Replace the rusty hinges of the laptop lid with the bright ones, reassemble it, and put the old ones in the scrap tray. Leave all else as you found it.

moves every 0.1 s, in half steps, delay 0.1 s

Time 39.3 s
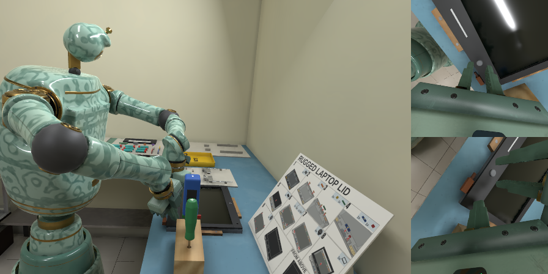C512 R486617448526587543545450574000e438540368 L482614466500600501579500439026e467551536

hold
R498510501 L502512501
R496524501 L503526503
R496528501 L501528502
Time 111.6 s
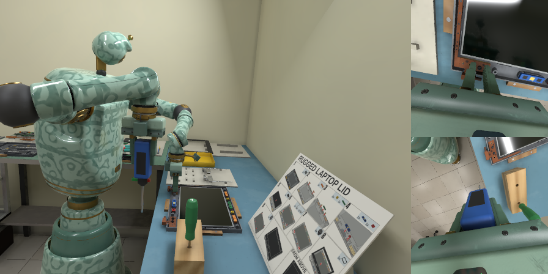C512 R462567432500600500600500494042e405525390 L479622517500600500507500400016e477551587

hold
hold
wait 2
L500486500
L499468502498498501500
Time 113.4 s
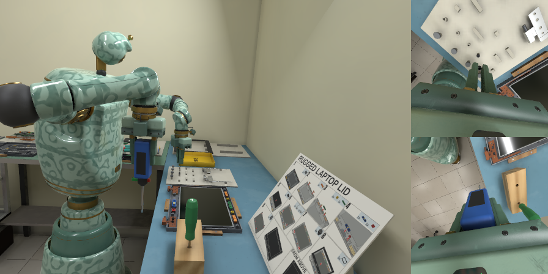C512 R462567432500600500600500494042e405525389 L479608566500600499566499425008e463543633

L497546547501480502500
L499544517500490500500
L499528502
hold
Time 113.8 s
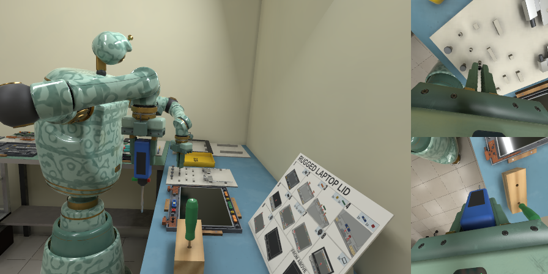C512 R462567432500600500600500494042e405525389 L478617574499600500576500435008e456547641

hold
hold
L499508496
L498516494
L497518497
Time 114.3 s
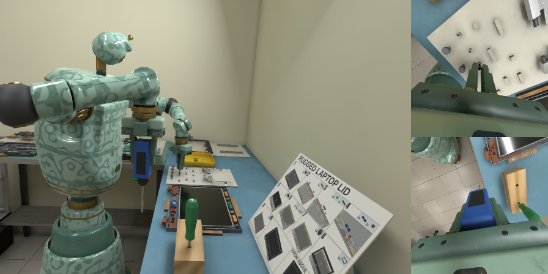C512 R462567432500600500600500494042e405525390 L478619574500600500576500435008e456548641

L498514501
L498508501
hold
hold
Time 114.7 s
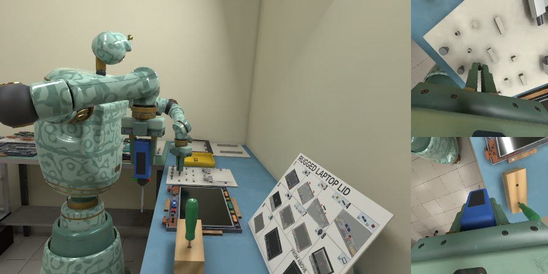C512 R462567432500600500600500494042e405525390 L478620573500600500576500435009e456550640

hold
L499506502
L499508502
hold
hold
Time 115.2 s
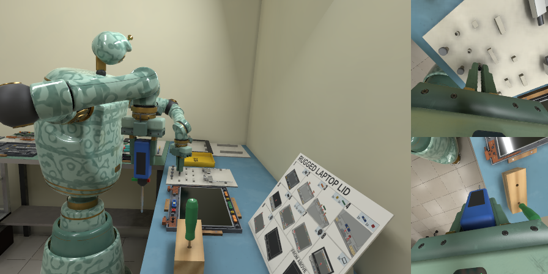C512 R462567432500600500600500494042e405525390 L478621573500600500576500435009e456550640

hold
L498506501
L498508501500500500508
hold
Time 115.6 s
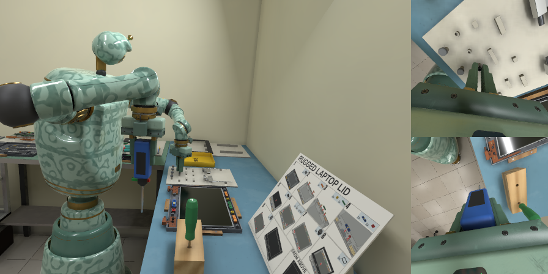C512 R462567432500600500600500494042e405525389 L478621573500600500576500435009e456550640

hold
hold
hold
hold
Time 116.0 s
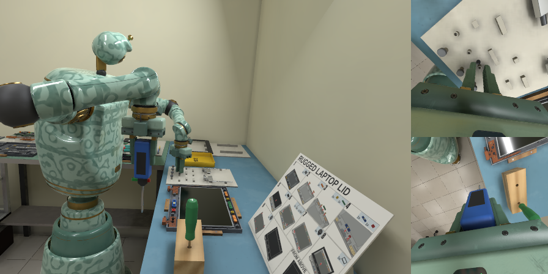C512 R462567432500600500600500494042e405525389 L478622573500600500576500435016e456550640

L499470498500494500500
L499440488500486500500
L495432460500476500500
L490442430500466500505
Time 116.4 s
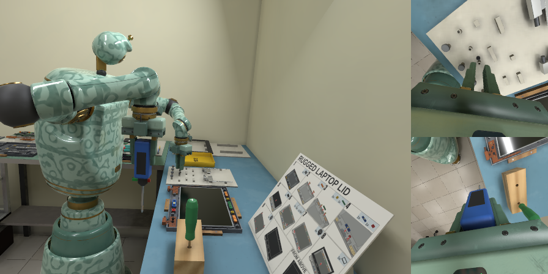C512 R462567432500600500600500494042e405525390 L478616572500600500579500438016e456548640

L489460410500462500500
L486478400500460500500e556508413
L485490396500462500500
L487494396500462500500
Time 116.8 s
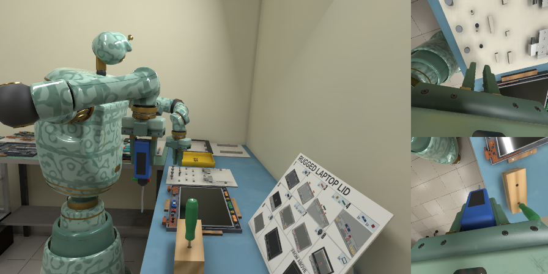C512 R462567432500600500600500494042e405525389 L476607555500600500592500461016e467548626

L485496396500460500500
L485500398498460499500
L488514406498464499500
L487528418499468498500
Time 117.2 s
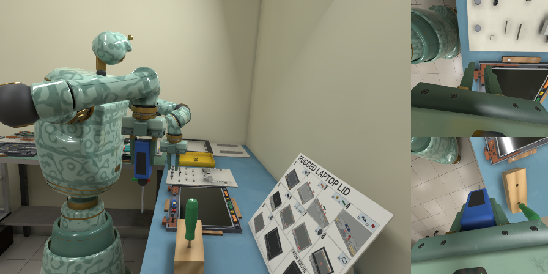C512 R462567432500600500600500494042e405525390 L473606533500600500599500490021e475552604

L492540450500478500500
L497544482498488501500
L500530500
hold
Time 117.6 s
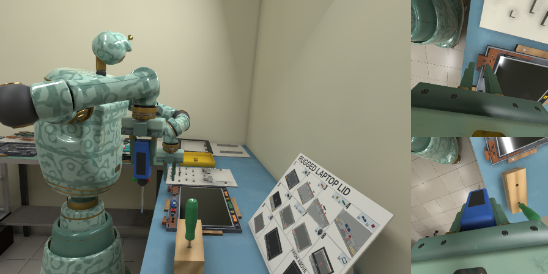C512 R462567431500600500600500494042e405525390 L471614521499600501600501507021e474559593

L501500502499500498500
hold
L498502501
L498514501
